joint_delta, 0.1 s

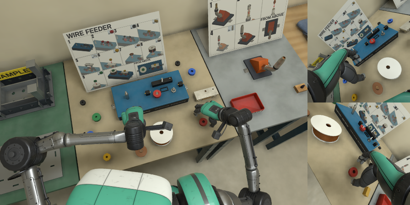R joints -8 42 42 129 74 -89 -21, 390 -381 41, 1 2 -100, 88 47 2, 62, tips 15 8 124, 24 86 125, 6 85 125, -10 40 67, -22 39 59. L joints 116 11 -82 114 -110 98 -84, 406 -102 172, 0 -1 -100, -100 8 0, 43, tips 15 -18 124, 24 -76 126, 6 -76 126, -10 -40 66, -21 -40 59. Torso joints 173. Camera 111 -97 986, 41 -9 -91, -28 -96 -3

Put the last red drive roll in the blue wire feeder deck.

R500500501500500500500499t500501500i500498500m500499500r500500499l500500500 L500499500499501500499501t500500500i500499500m500500500r500500500l500500500
